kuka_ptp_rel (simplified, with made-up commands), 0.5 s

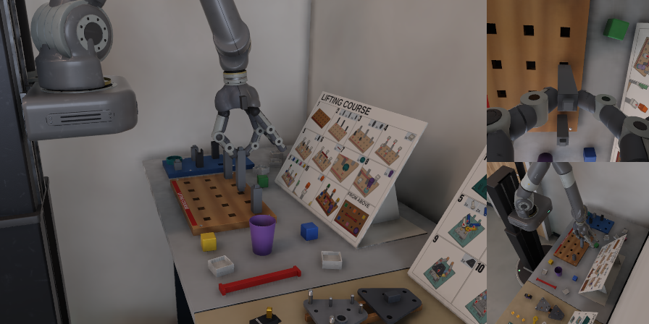R joints -37 28 -24 136 29 21 -21, 432 92 943, 6 0 -100, 100 -1 6, 15, tips 0 -21 174, 30 109 170, 0 17 176, -30 105 172. Torso joints 861. Base. Camera 91 -952 1282, 30 90 -32, 95 -32 -1

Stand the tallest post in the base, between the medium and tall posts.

PTP_REL {A1 3.35, A2 2.44, A3 3.81, A4 -0.23, A5 3.32, A6 -3.24, A7 -1.56}
GRIP(0.3)
